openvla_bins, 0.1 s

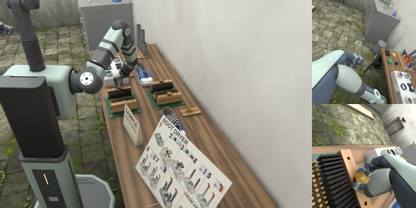R -237 -110 1651, 0 82 58, -70 -41 58, 20, tips 13 24 104, 21 55 105, 5 58 105, -8 35 49. L -819 -426 1465, 84 14 52, 50 15 -85, 81, tips 13 10 103, 18 -89 104, 3 -89 105, -11 -90 102. Base. Camera 967, 1 -81 -59

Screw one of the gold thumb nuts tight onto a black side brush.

128 128 128 128 160 151 16 128 128 128 128 128 128 128 128 128 128 128 128 128 128 128 128 128 128 255 128 128 128 128 128 128 128 128 128 128 128 128 128 128 128
